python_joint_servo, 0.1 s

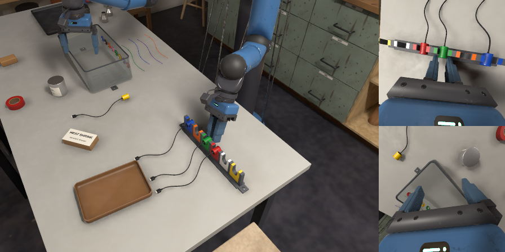R joints -11 39 79 0 -113 132, 646 -106 161, 9 3 -100, 86 -51 7, 94. L joints 30 -4 117 2 -86 147, 447 421 47, 41 20 -89, 0 -98 -22, 21. Torso joints 708. Base. Camera 864 884 733, -40 -57 -72, -82 57 0
right.servo_j([-0.188, 0.684, 1.385, 0.008, -1.971, 2.296])
right.gripper.move(0.094)
left.servo_j([0.528, -0.068, 2.035, 0.033, -1.498, 2.573])
left.gripper.move(0.021)
torso.move(0.708)
base.move(0.000, 0.000, 0.000)

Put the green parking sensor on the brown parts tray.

left.servo_j([0.527, -0.044, 2.090, 0.033, -1.576, 2.575])
left.gripper.move(0.011)
